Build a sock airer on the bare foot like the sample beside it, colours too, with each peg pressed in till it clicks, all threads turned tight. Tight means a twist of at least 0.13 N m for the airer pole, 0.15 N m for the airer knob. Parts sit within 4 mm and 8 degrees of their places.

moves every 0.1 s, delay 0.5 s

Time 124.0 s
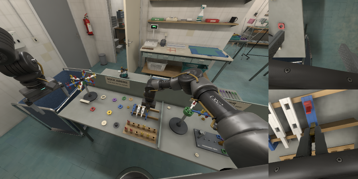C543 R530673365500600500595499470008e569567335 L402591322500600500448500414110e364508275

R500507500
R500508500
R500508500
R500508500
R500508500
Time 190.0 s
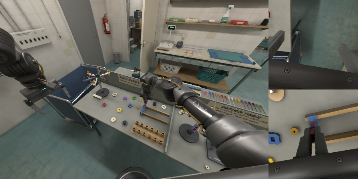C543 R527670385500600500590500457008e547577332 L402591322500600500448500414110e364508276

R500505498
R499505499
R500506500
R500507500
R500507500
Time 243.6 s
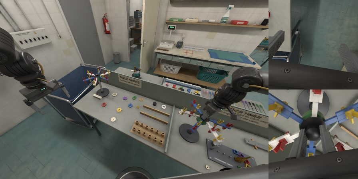C543 R611628323500600500404500474026e650543280 L402591322500600500448500414110e364508275

hold
R500501500500500500511
hold
hold
hold
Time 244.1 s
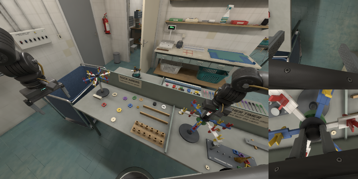C543 R611628323500600500410500543026e650543280 L402591322500600500448500414110e364508276

R500499500500491500500
R500499500500469500500
R500500500500450500500e499498501
R500500500500442500500
R500500500500442500500
R500500499500441500500
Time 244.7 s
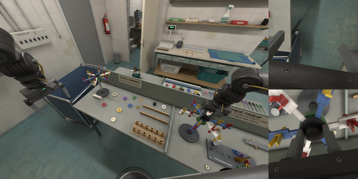C543 R611628323500600500409500542037e650543280 L402591322500600500448500414110e364508276

R500500500500441500500e500497500
R500500500500441500500
R500499500500441500500
R500499500500441500500
R500500500500442500500e500498500
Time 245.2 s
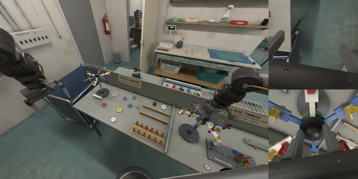C543 R611628323500600500411500455037e650543280 L402592322500600500448500414110e364509276

R500500500500441500500
R500500500501441500500
R500500500501441500500e499497500
R500500499500441500500
R500499500500441500500
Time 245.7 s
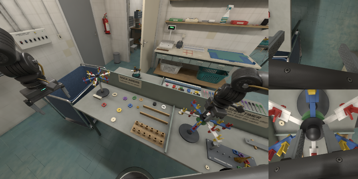C543 R611628323500600500495500400037e650542280 L402592322500600500448500414110e364509276

R500500500500441500500
R500500500500441500500
R500500500500450500463
R500500500500472500500e500497500
R500500500500490500500
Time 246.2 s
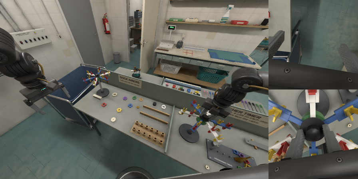C543 R611628323500600500584500446037e649542280 L402591322500600500448500414110e364508276

hold
hold
hold
R500500500500508500500
R500500500500528500500
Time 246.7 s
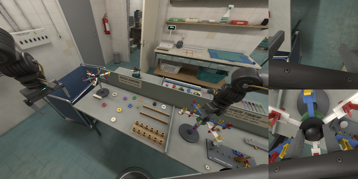C543 R611628323500600500598500521027e649541280 L402591322500600500448500414110e364508276

R500500500500545500500
R500500500500553500500
R500500500500553500500e501500499
R500500500500554500500
R500500500500554500500
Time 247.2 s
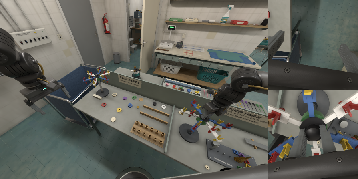C543 R611628323500600500599500514027e649541280 L402591322500600500448500414110e364508276

R500500500500554500500e500500500
R500500500500554500500
R500500500500554500500
R500500500500553500500e500500500
R500500500500553500500
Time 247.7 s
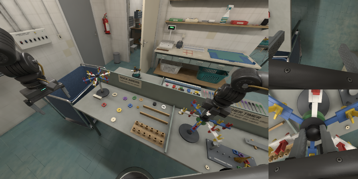C543 R611629323500600500570500428027e649542280 L402592322500600500448500414110e364508276

R500500500500550500500
R500500500500544500500
R500500500500539500500e499497500
R500500500500536500500
R500500500500531500500
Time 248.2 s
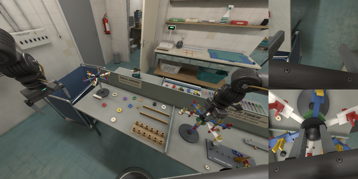C543 R611629323500600500472500404027e650543280 L402592322500600500448500414110e364509276

R500500500500518500500
hold
hold
R500500500500512500500
R500500500500522500500
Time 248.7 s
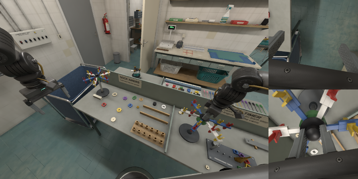C543 R611628323500600500418500443027e650542280 L402591322500600500448500414110e364508275

R500500500500526500500
R500500500500527500500
R500500500500527500500
R500500500500525500500
R500500500500517500500
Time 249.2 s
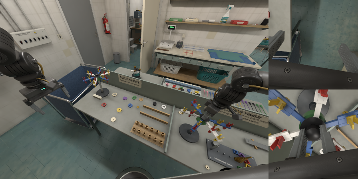C543 R611628323500600500409500459027e650542280 L402591322500600500448500414110e364508276

hold
hold
hold
R500500499500501500511
hold
